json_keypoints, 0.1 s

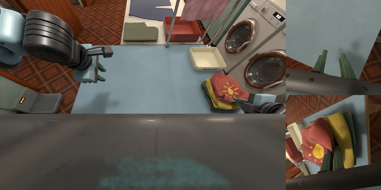R 350 -452 889, 64 -3 -77, -77 0 -64, 5. L 423 170 1000, 34 -7 -94, -94 0 -34, 31. Base. Head 0 63. Camera 165 0 1317, 45 0 -89, 0 -100 0
{"right": {"points": [273.1, -449.0, 981.8, 359.0, -452.4, 897.3, 340.1, -452.3, 881.6]}, "left": {"points": [381.8, 178.5, 1112.4, 398.6, 169.7, 991.2, 446.9, 169.5, 1008.8]}, "base": [0.0, 0.0, 0.000], "head": [-0.001, 1.101]}

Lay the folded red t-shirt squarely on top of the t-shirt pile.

{"right": {"points": [271.8, -449.9, 980.0, 355.9, -453.4, 894.0, 340.5, -453.3, 881.2]}, "left": {"points": [381.9, 178.5, 1112.3, 398.7, 169.7, 991.1, 446.9, 169.5, 1008.7]}, "base": [0.2, 0.0, 0.000]}
